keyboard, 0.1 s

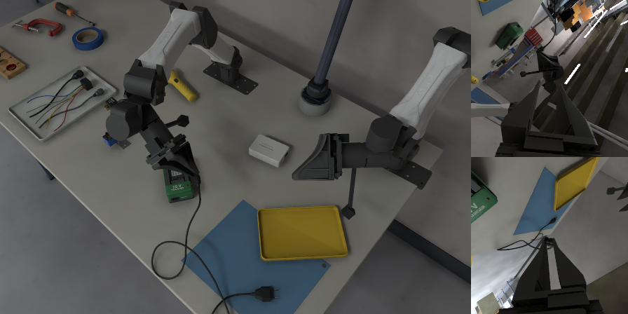R -123 762 544, 55 60 -58, 81 -55 20, 12. L 117 731 503, -100 3 1, -3 -77 -64, 31. Camera 1713, -2 79 61, 100 3 0

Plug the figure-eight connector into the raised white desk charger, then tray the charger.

R> d10 r8 w11 i2 e1 l4 x10 L> a16 r3 w9 k5 e4 j1
